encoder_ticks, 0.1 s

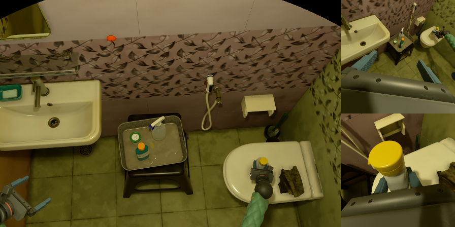R joints 5 35 24 62 -123 33 -33, 707 -911 573, 78 -24 -57, -29 -96 0, 45. L joints 31 11 -9 145 -133 116 2, 577 97 1118, 54 -54 -64, -74 -66 -7, 110. Torso joints 663. Camera 253 -341 2414, 40 -6 -91, -13 -99 1
2104,2450,2316,2756,646,2420,1670,45,2404,2174,1940,3694,537,3364,2075,110,663

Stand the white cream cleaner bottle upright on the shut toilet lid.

2106,2449,2313,2749,651,2415,1663,42,2403,2174,1940,3693,536,3364,2075,110,663
